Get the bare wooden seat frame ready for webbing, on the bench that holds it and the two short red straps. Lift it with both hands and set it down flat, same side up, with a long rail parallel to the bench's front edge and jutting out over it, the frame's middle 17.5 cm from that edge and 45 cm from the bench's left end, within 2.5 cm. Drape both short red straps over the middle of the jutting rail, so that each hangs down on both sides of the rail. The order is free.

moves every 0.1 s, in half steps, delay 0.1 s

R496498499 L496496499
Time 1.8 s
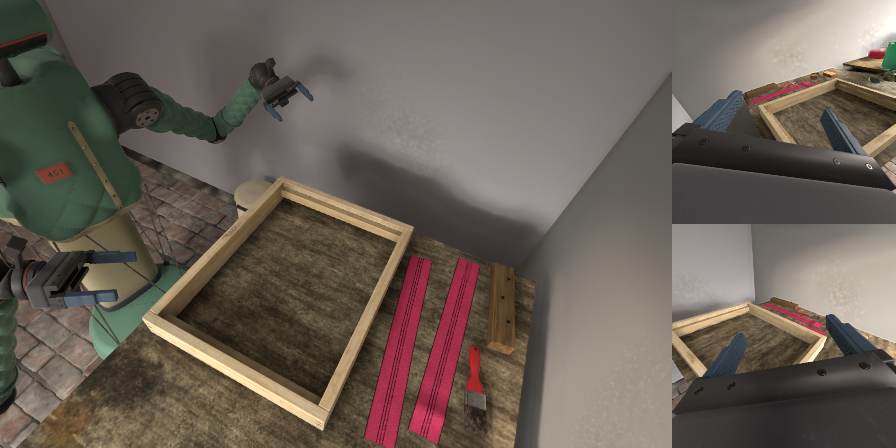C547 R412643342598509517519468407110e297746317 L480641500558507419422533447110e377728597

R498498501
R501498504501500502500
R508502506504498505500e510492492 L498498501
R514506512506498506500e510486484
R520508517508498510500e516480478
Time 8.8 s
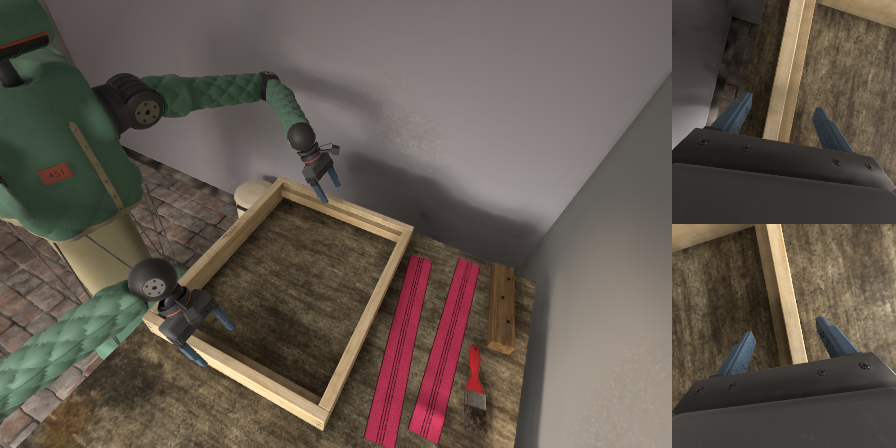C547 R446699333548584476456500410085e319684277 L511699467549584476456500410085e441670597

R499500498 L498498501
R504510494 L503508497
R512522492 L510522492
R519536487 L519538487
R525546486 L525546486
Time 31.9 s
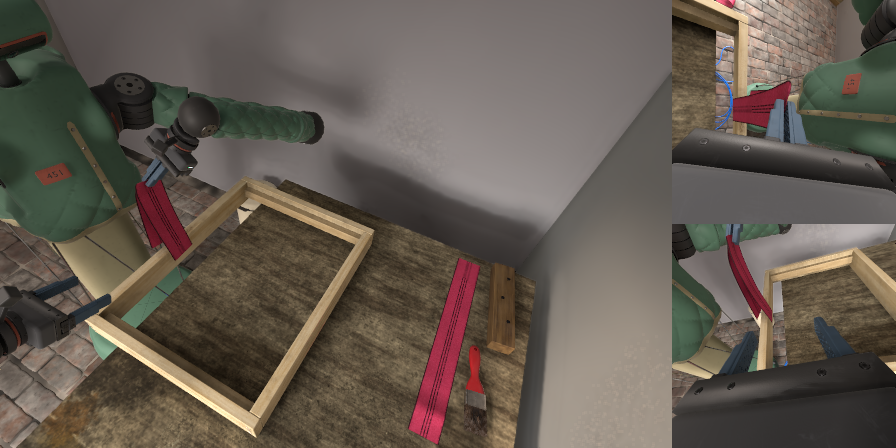C547 R389659344540540582590500457080e250676273 L394648412434572478431454556003e487667519

L492576509
L499584504
L501586504
L501584502e482536535
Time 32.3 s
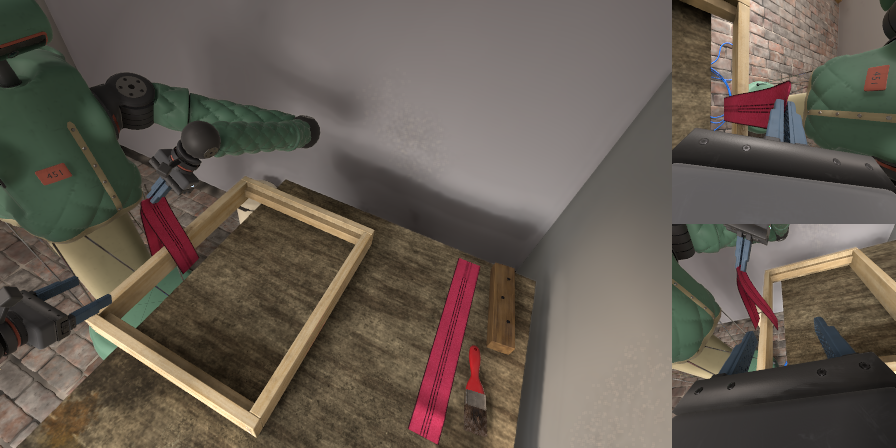C547 R389659344540540582590500457080e250676273 L392665413434571478431453556003e483676525

L501584502e482534533
L499584503
L501582502
L501576502
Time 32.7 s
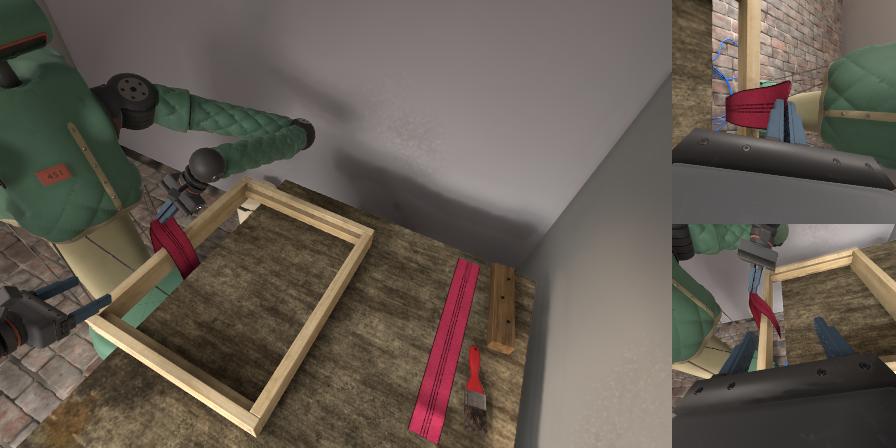C547 R389659344540540582590500457080e250676273 L392683413433571478432453556003e479684533

L501568502
L501550502
L499532503
L499516503
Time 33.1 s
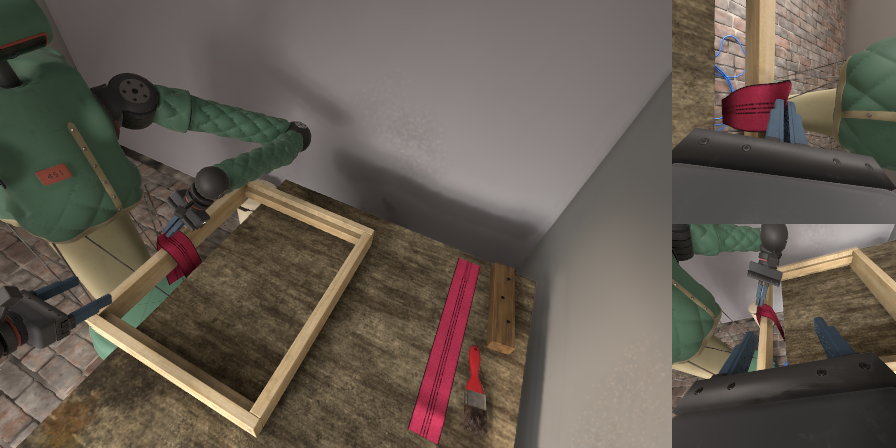C547 R389659344540540582590500457080e250676273 L393697413434571478431453556003e475690537

hold
hold
hold
hold
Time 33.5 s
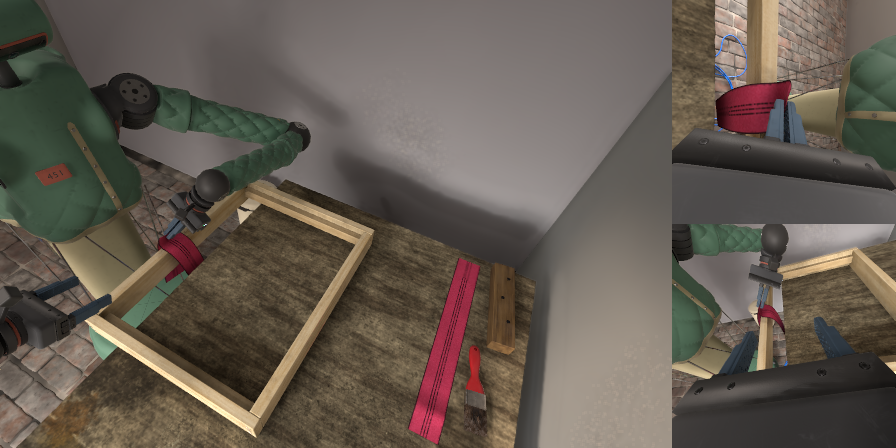C547 R389659344540540582590500457080e250676273 L393698413434572478431454556003e474691538

hold
L498498501
hold
hold
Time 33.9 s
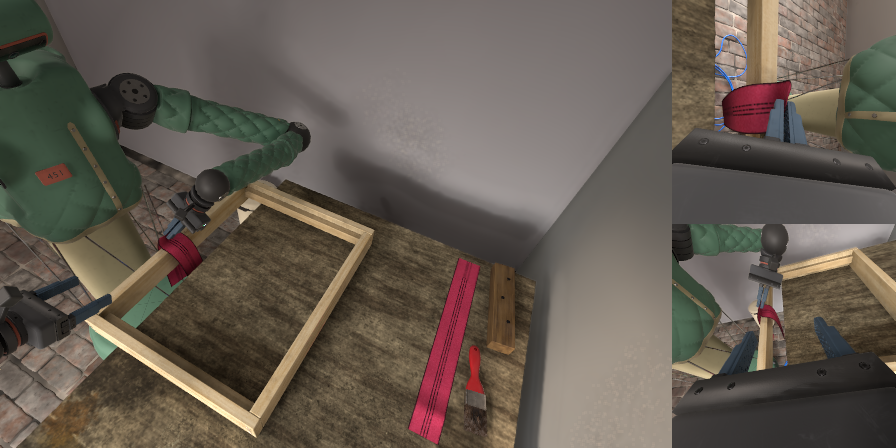C547 R389659344540540582590500457080e250676273 L393698413434572478431454556003e474691538

L501498502
hold
hold
hold
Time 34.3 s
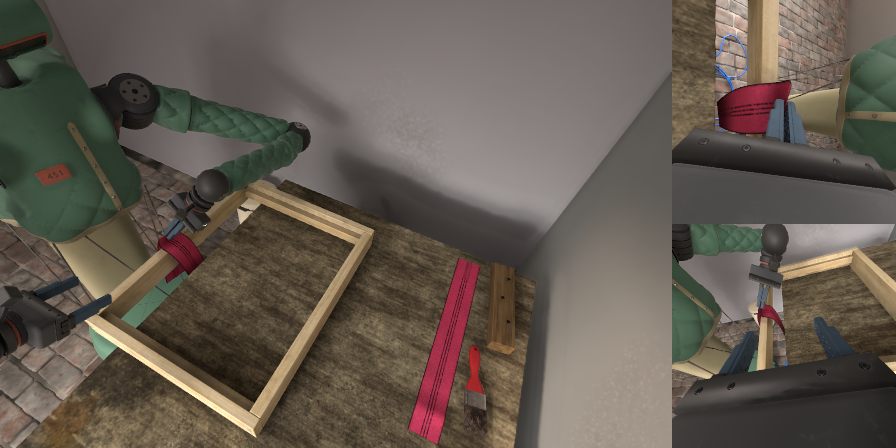C547 R389659344540540582590500457080e250676273 L393698413434572478431454556003e474691538

hold
hold
hold
hold
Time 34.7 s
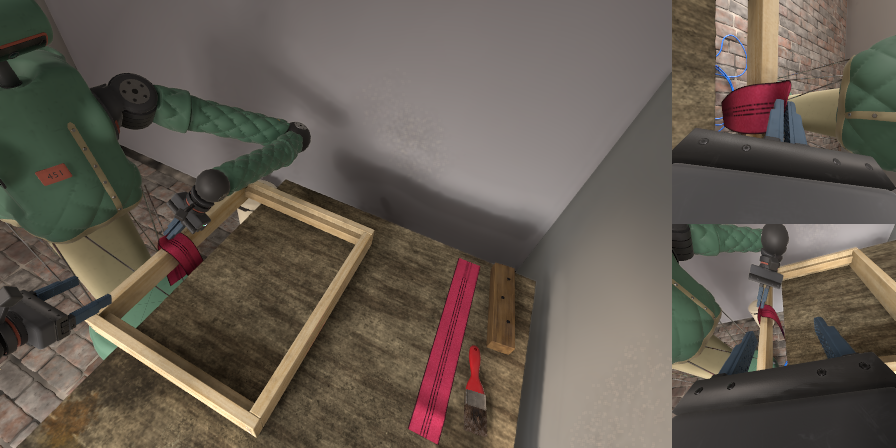C547 R389659344540540582590500457080e250676273 L393698413434572478431454556003e474691538

hold
hold
hold
hold
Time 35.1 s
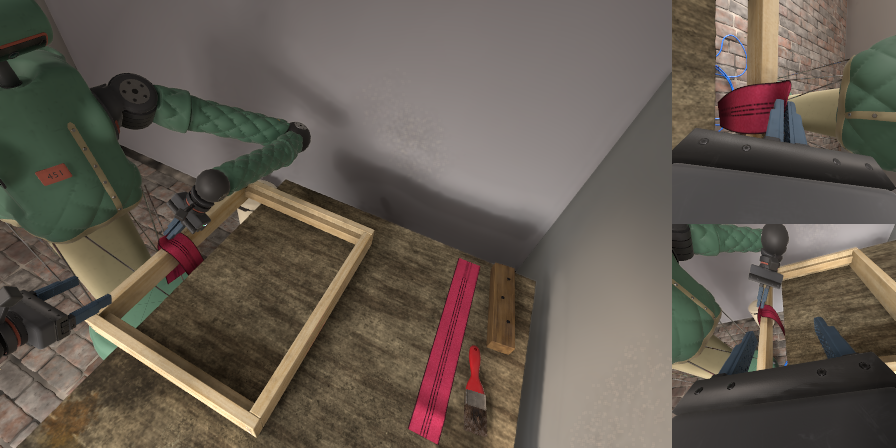C547 R389659344540540582590500457080e250676273 L393698413434572478431454556003e474691538

hold
hold
hold
hold
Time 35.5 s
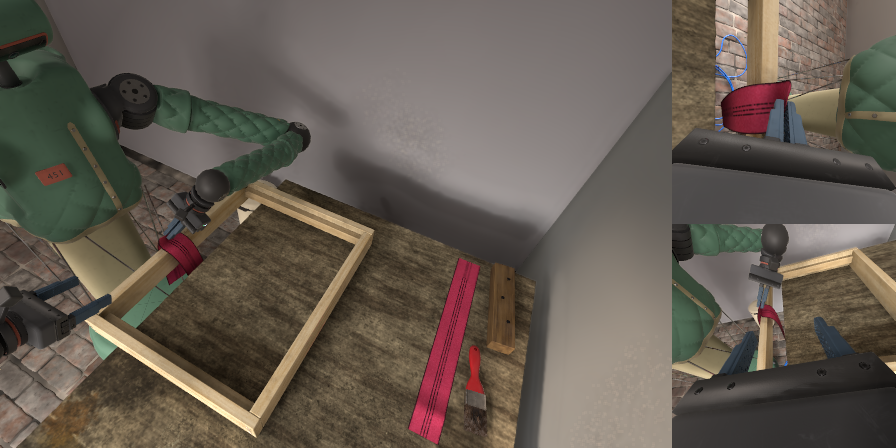C547 R389659344540540582590500457080e250676273 L393698413434572478431454556003e474691538

hold
hold
hold
hold
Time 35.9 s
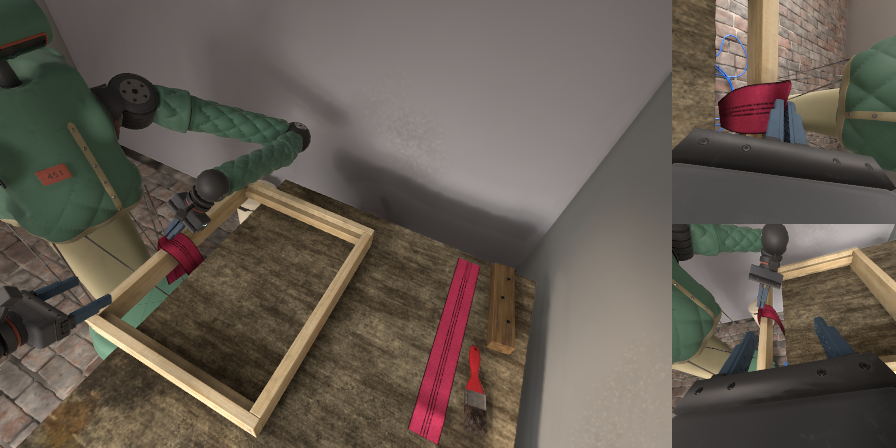C547 R389659344540540582590500457080e250676273 L393698413434572478431454556003e474691538

hold
hold
hold
hold
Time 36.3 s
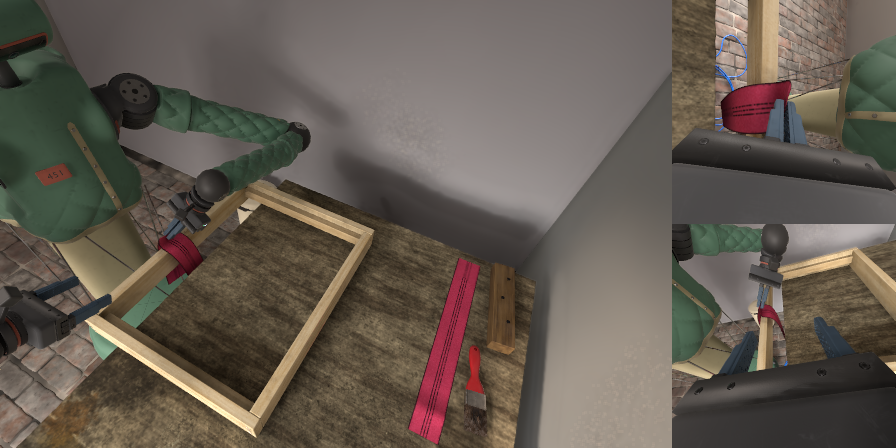C547 R389659344540540582590500457080e250676273 L393698413434572478431454556003e474691538

hold
hold
hold
hold
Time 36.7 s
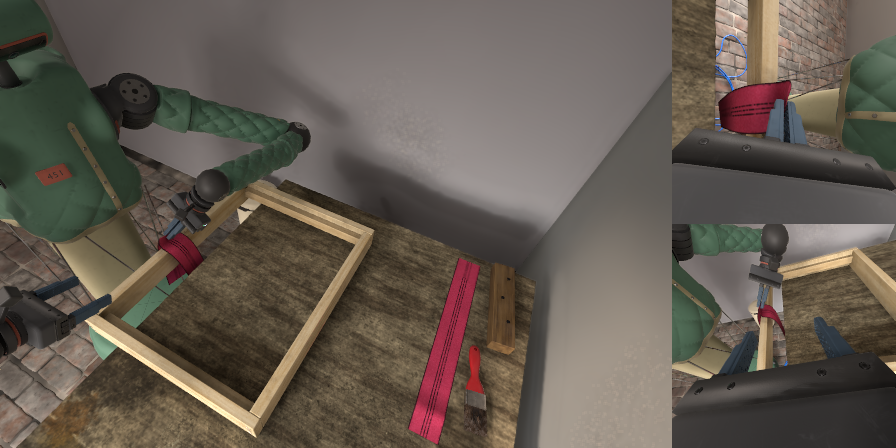C547 R389659344540540582590500457080e250676273 L393698413434572478431454556003e474691538

hold
hold
hold
hold
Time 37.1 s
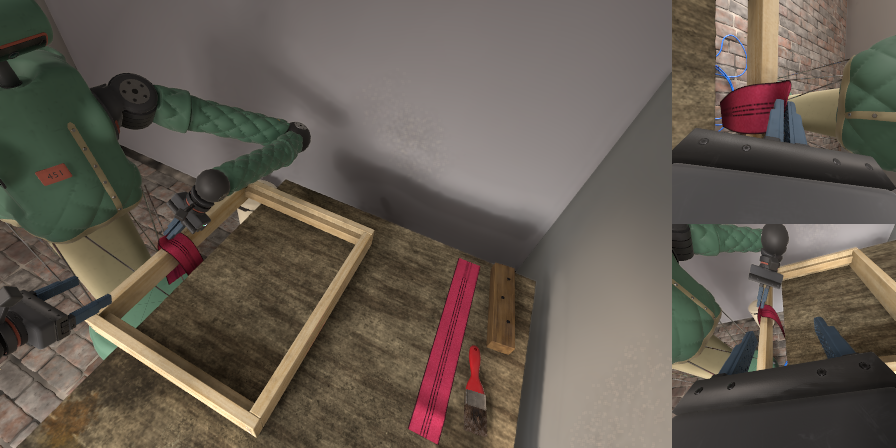C547 R389659344540540582590500457080e250676273 L393698413434572478431454556003e474691538

hold
L499498503500500500540
L499498503500500500540
L499498503500500500540
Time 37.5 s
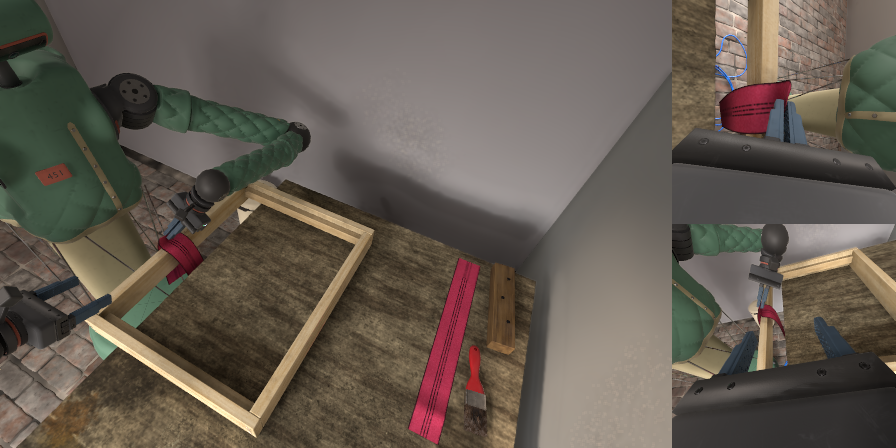C547 R389659344540540582590500457080e250676273 L393698413434572478431454556014e474691538

L499498503498500501525
hold
hold
L501496502
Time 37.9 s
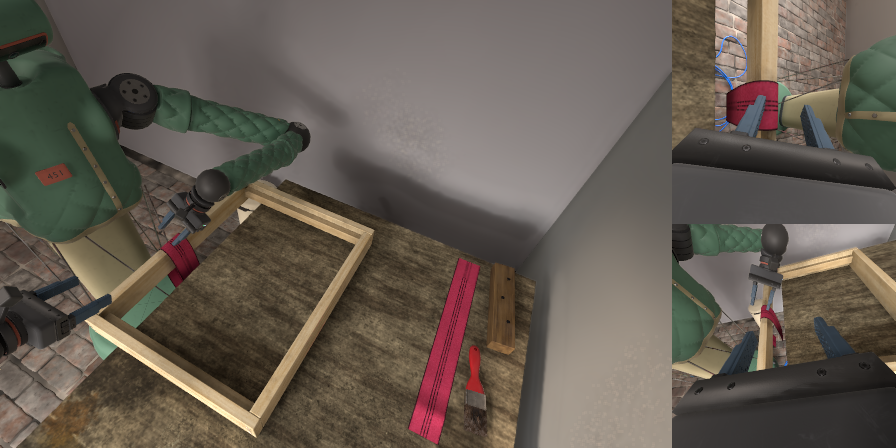C547 R389659344540540582590500457080e250676273 L393698413434571477431454556050e474691538

L505486503
L513472502
L528452501500498500500
L542434499499496498530
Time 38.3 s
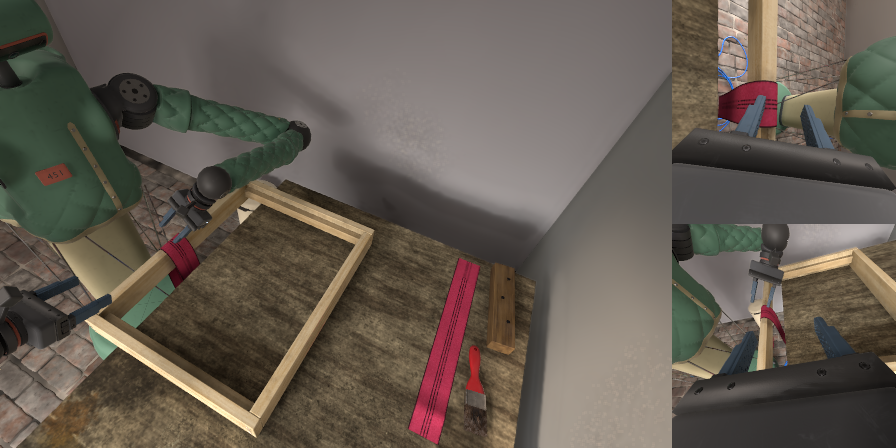C547 R389659344540540582590500457080e250676273 L395694413434571477431454556050e475690538

L561428493501492497500
L582430486501488496500
L596452477501482496500
L606472469502476493500e507470515
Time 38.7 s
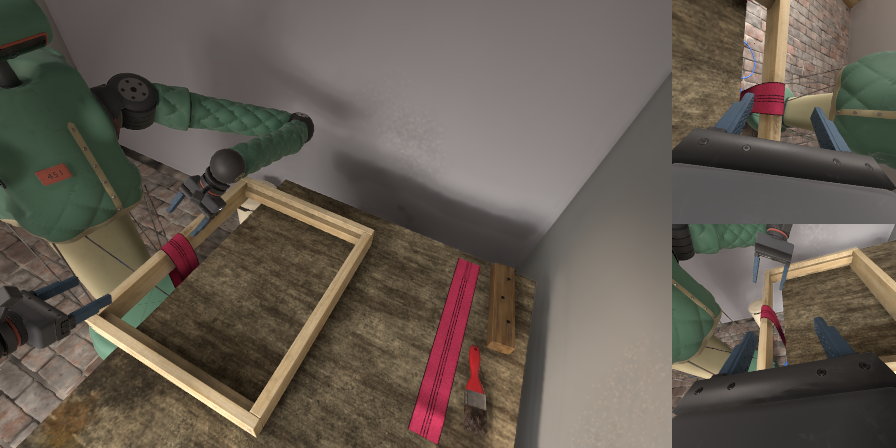C547 R389659344540540582590500457080e250676273 L409680410437573473426455551080e478681539

L611490466501470491500
L612498463501470489500
L611506461501470489500
L610506462501468489500
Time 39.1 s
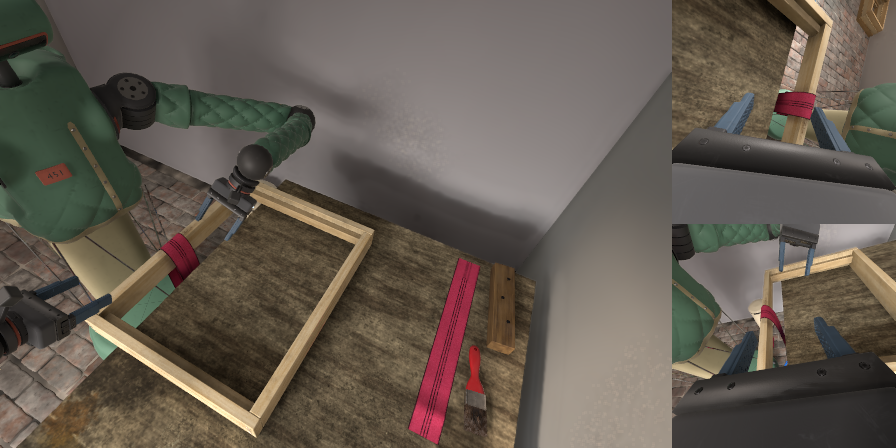C547 R389659344540540582590500457080e250676273 L433679403448577462415460534080e478676542

L612506463501468489500
L614504463501468489500
L614504463501468489500
L614506463503468489500
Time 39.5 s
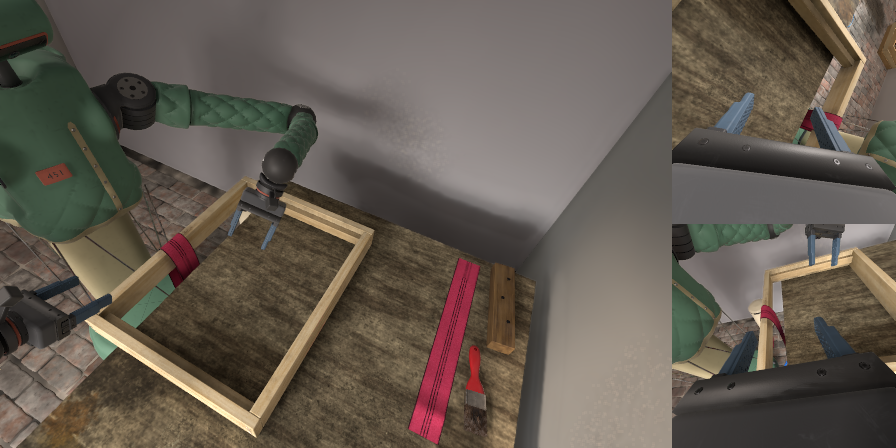C547 R389659344540540582590500457080e250676273 L457680394463580453407465514080e479674541

L614506463503468489500e513492468
L612504463501468489500
L610502464501468489500
L612504463501468489500
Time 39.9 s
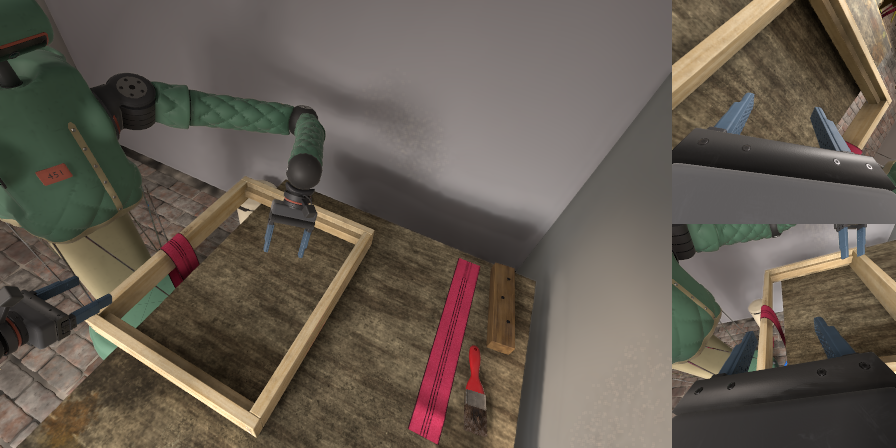C547 R389659344540540582590500457080e250676273 L481681387480583448405472491080e481672536

L612504463500470487500
L615504464502468487500
L613502465503468489500
L611502466501468489500
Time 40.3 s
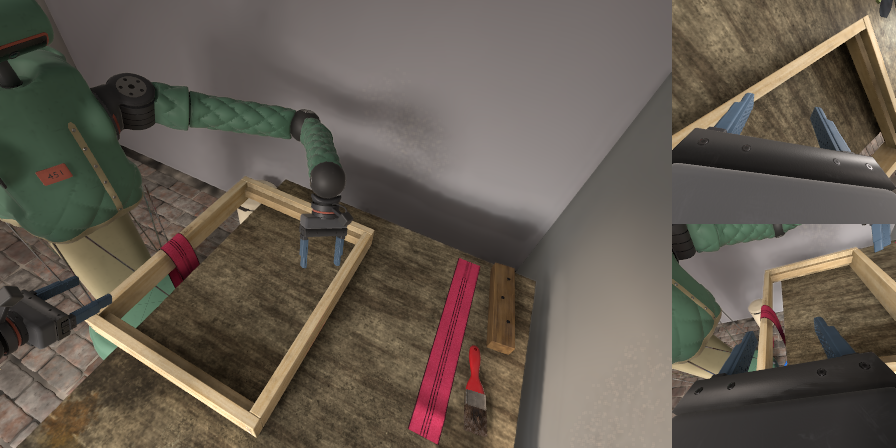C547 R389659344540540582590500457080e250676273 L506682379498584446407479470080e483672529

L613504465501468489500
L613502465501468489500
L613504465503468489500
L611504468502468487500
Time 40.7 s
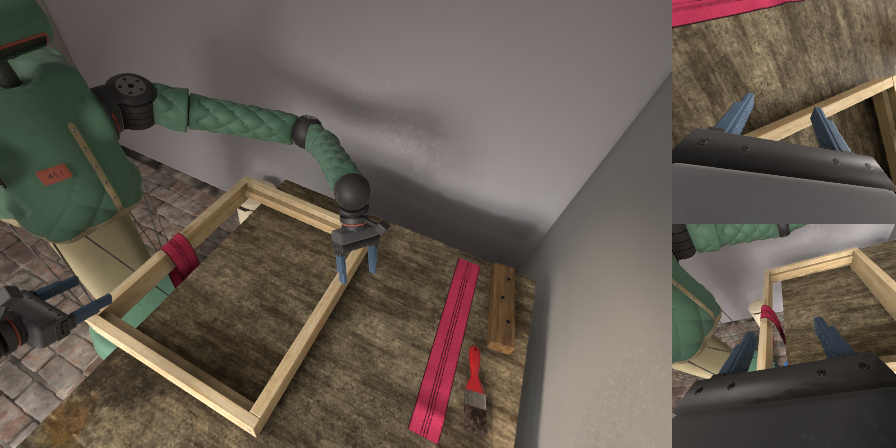C547 R389659344540540582590500457080e250676273 L530683372516584449415485449080e486671518

L613508465500468487500
L612514463500468487500
L608522462503468489500
L604528464503468489500
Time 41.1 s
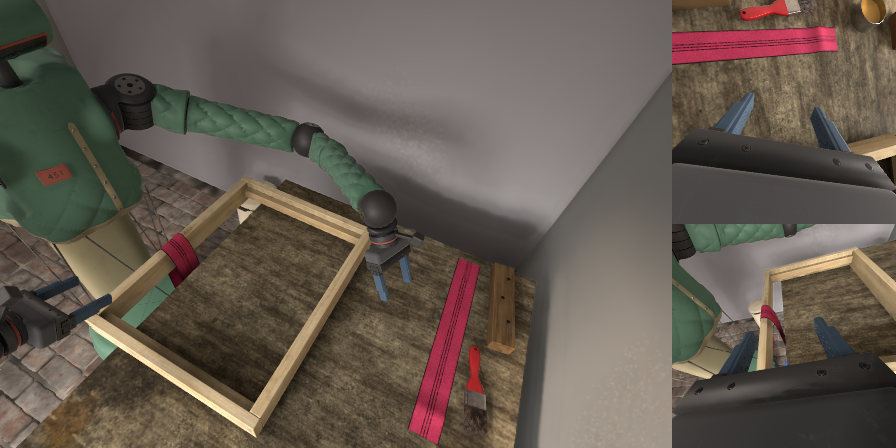C547 R389659344540540582590500457080e250676273 L554686364533583455428492431080e488670504

L601538462501468489500
L595544462500470487500
L585550464503472489500
L572550468501476491500
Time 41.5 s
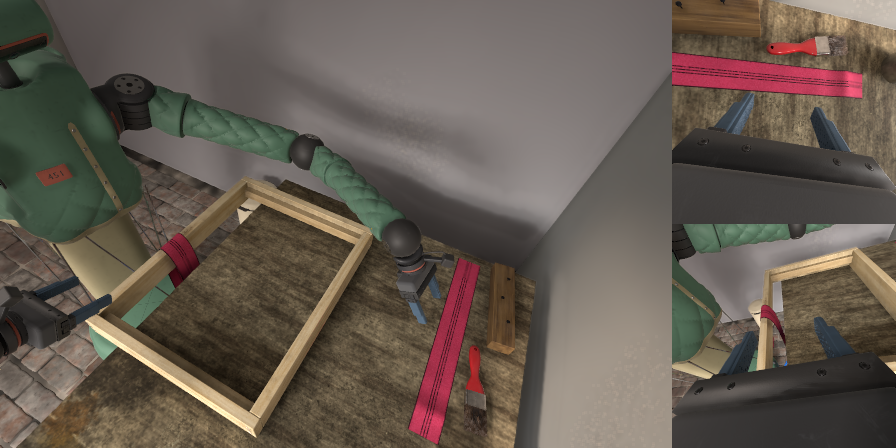C547 R389659344540540582590500457080e250676273 L575694356547581465445497417080e488670487

L553542476499482492500
L537530484500486494500
L518512492501492496500
hold
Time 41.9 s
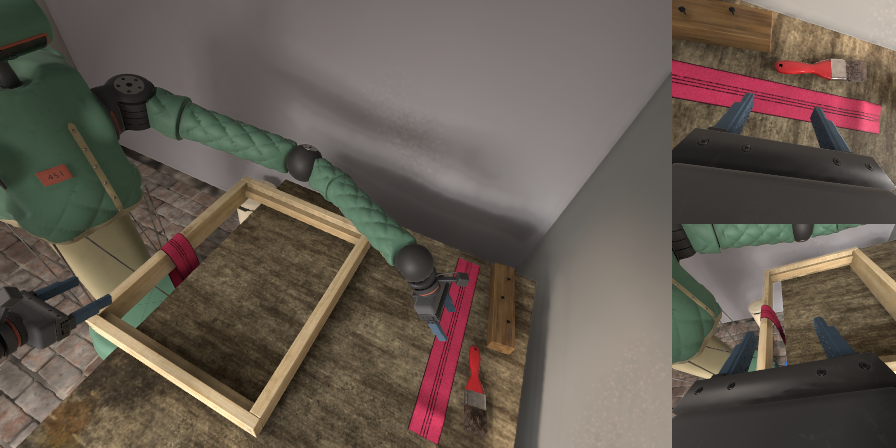C547 R389659344540540582590500457080e250676273 L586703351554579472455499411080e486670473

hold
hold
hold
hold
L504512499
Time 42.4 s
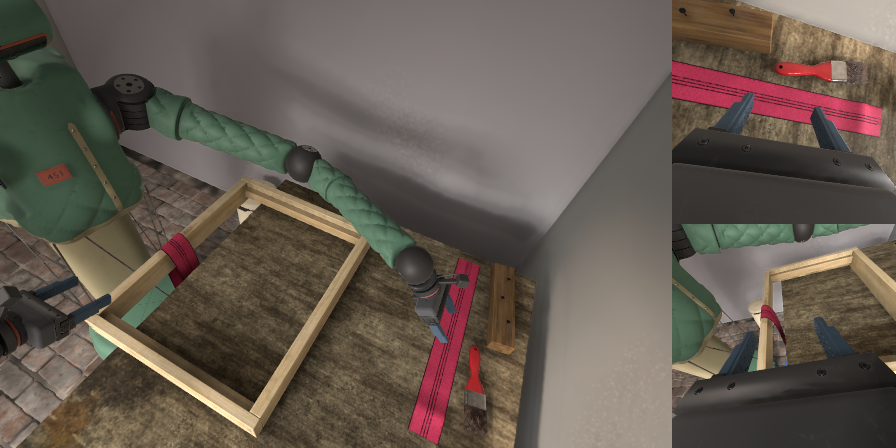C547 R389659344540540582590500457080e250676273 L586703351555579473456500410080e486670472

L508526498
L515546493
L521558493
L518558492
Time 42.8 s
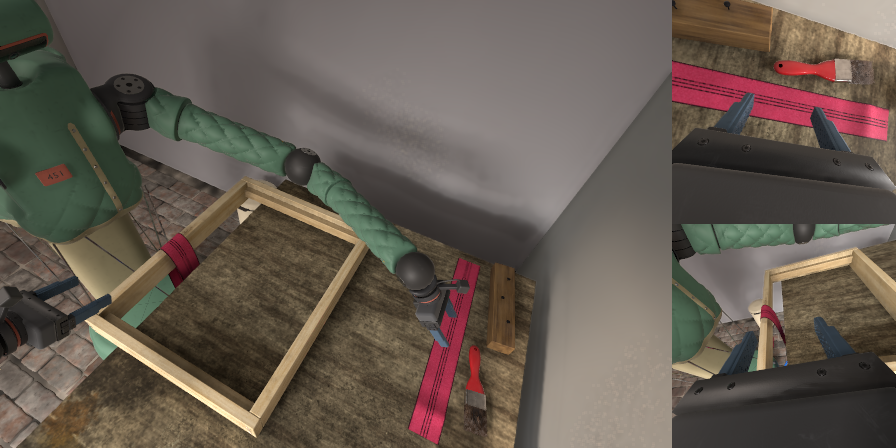C547 R389659344540540582590500457080e250676273 L588708350555579473456500410080e485672469

L515554495
L511540496
L506528498
L504520501
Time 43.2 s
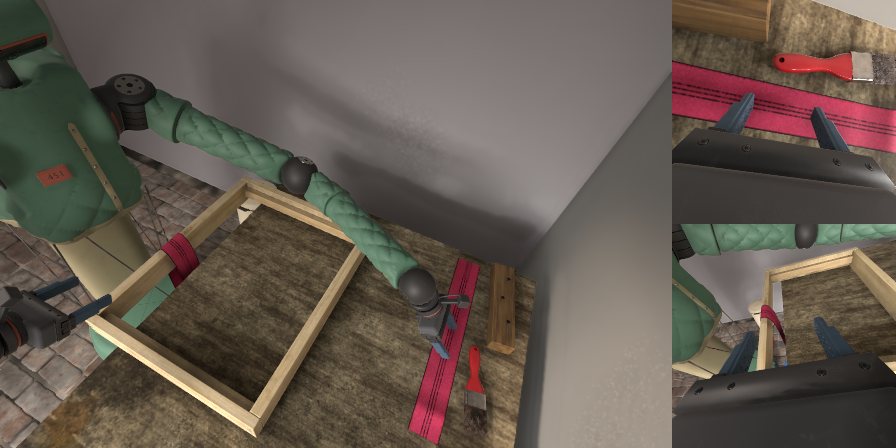C547 R389659344540540582590500457080e250676273 L592720348555579473456500410080e483675463

L503516501
L501516502
L501516502500500500490
L501516502501500502490
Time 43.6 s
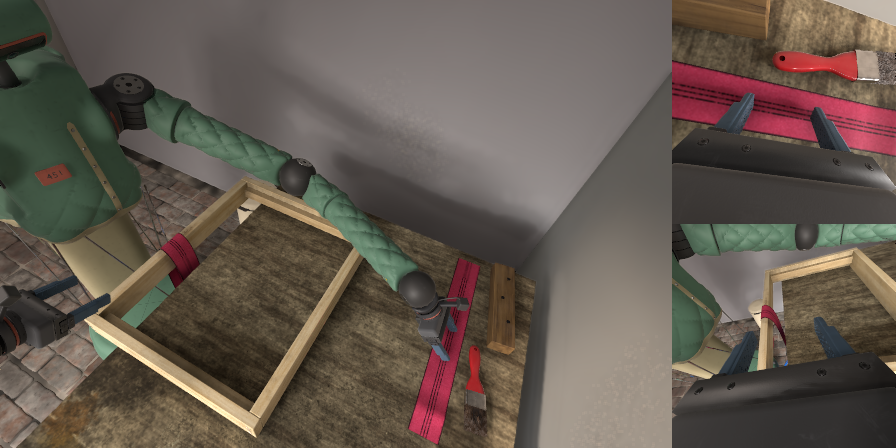C547 R388659344540540582590500457080e250676273 L592722347556578472456500410080e482676462

L501516502501500502490
L501516502501500502490
L501516502501500502490
L501516502501500502490
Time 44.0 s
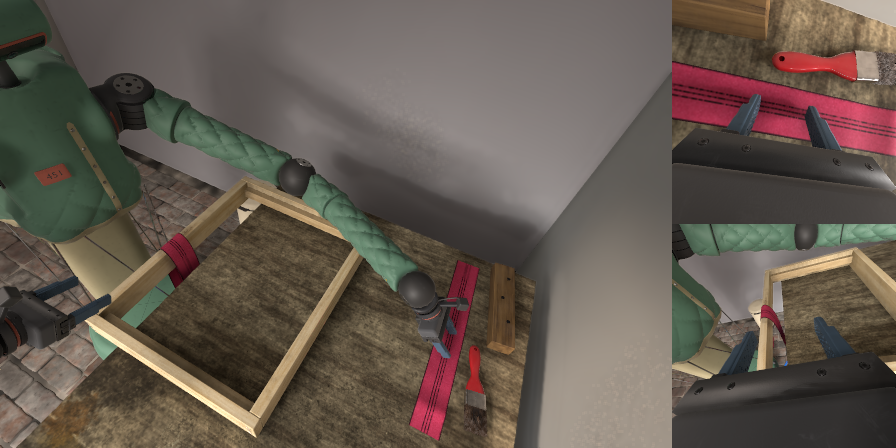C547 R389659344540540582590500457080e250676273 L593722347556578472456500410061e482676461

L501516502501500502490
L499516504501500502490
L499516504501500502490
L499516504501500502490
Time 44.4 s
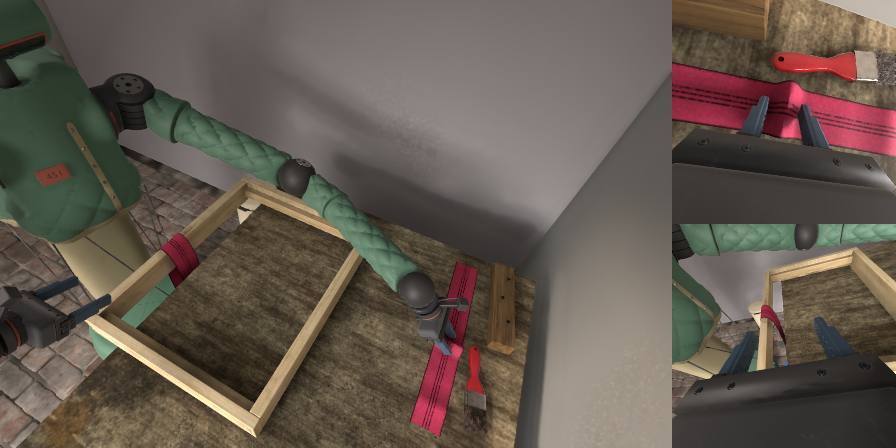C547 R389659344540540582590500457080e250676273 L593722347556578472456500410042e482676461

L499516504501500504490
L499516504501500504490
L499516503503500501490
L499516503503500501490
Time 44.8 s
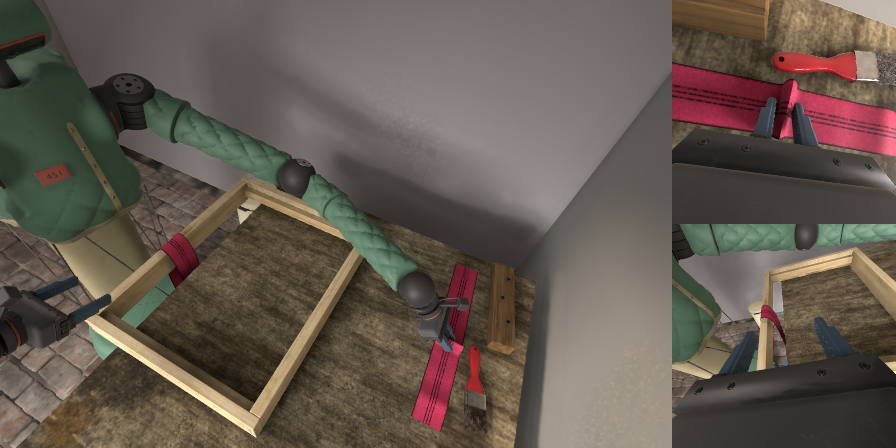C547 R389659344540540582590500457080e250676273 L593722347556578472455499410023e482676461

L499516503501500502490
L499516504501500502493
L500516506501500502493
hold
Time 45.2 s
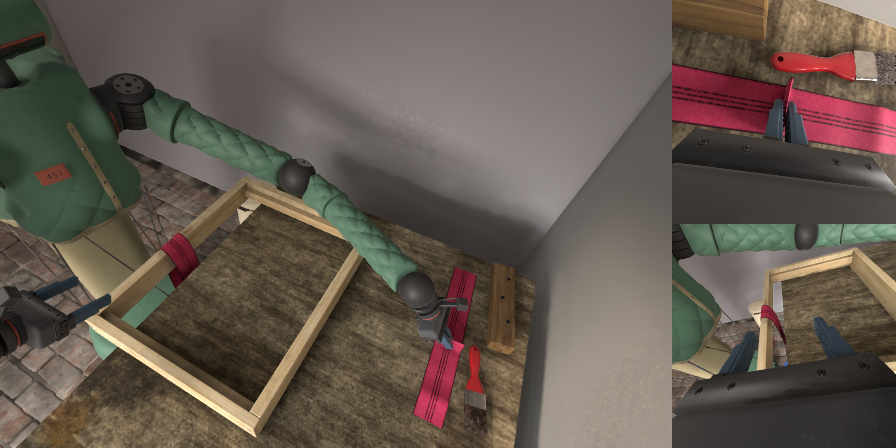C547 R389659344540540582590500457080e250676273 L592722347556578472455500411005e482676462

hold
hold
L501516504
hold
hold
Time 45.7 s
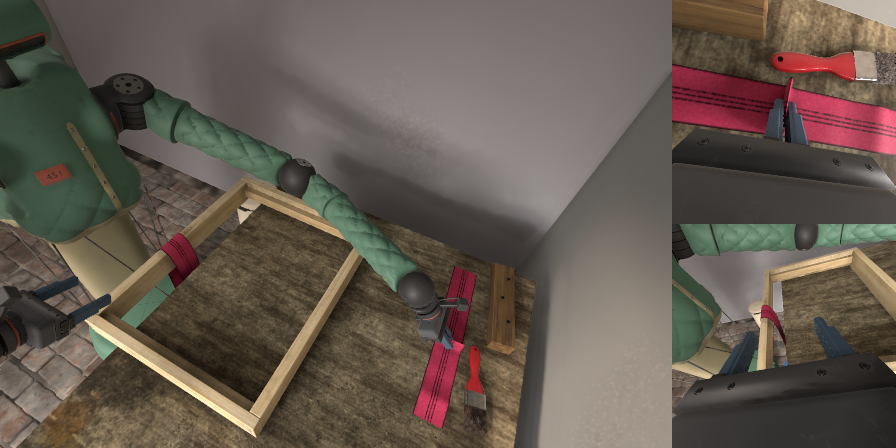C547 R389659344540540582590500457080e250676273 L592722347556578471455500411005e482676462

hold
L500516506
hold
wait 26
L500504506
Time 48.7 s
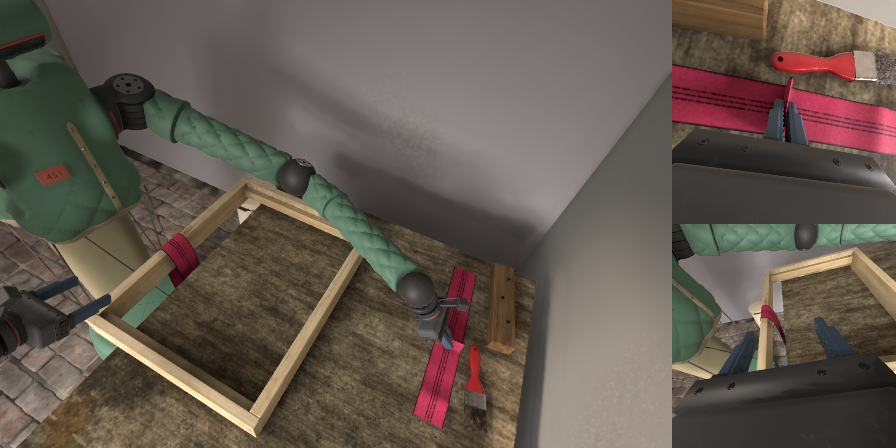C547 R389659344540540582590500457080e250676273 L592722347556578471455499411005e482676462

L498490507
L494466508
L490438508
L484410509
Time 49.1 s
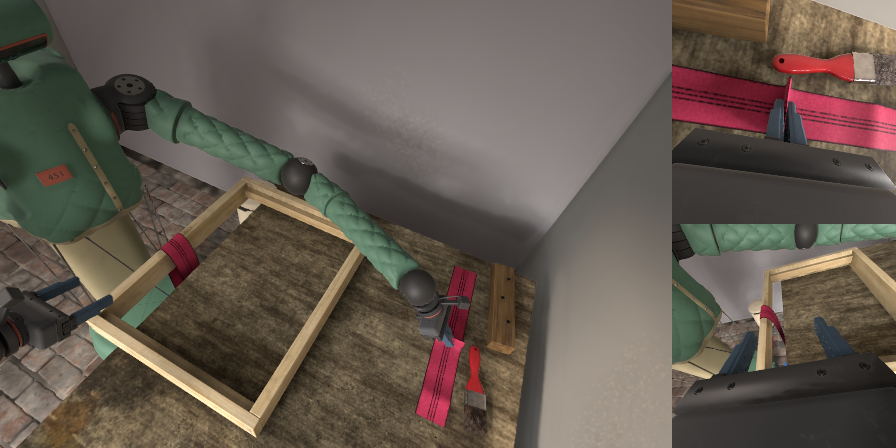C547 R389660344540540583590500457080e250676273 L592719348555578472455500411003e483675463

L478400511501502502500
L473394513499504504500
L468392517499508504500
L460396519499512504500
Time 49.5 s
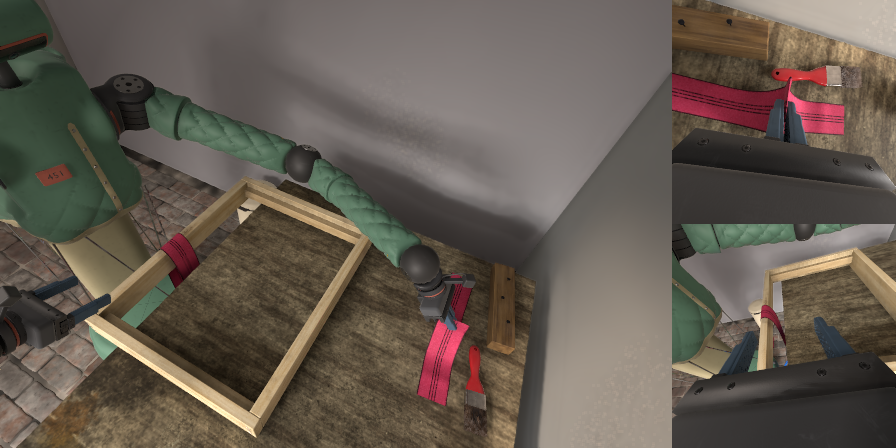C547 R389659344540540582590500457080e249676273 L587698350554579471454499411003e486668469

L452394522499516504500
L442398523498518507500
L435402526497522509500
L432406529497524511500
